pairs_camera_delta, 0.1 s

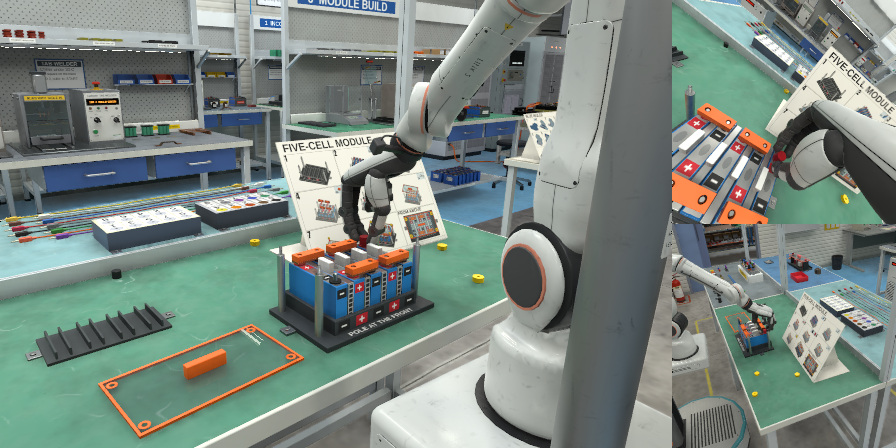R 57 23 1003, -2 95 30, -64 -24 73, 15, tips 21 45 176, 34 82 178, 8 82 177, -15 60 80, -31 60 73. Base. Camera 438, 1 -95 -30

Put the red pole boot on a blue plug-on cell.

position x=+0 y=-1 z=+0 grip=+14 thumb thumb_x=+0 thumb_y=-3 thumb_z=+0 index index_x=+0 index_y=+11 index_z=+0 middle middle_x=+0 middle_y=+11 middle_z=+1 ring ring_x=+0 ring_y=-2 ring_z=+6 little little_x=+0 little_y=-2 little_z=+5 | base forward=+0 left=+0 turn_left=+0.0
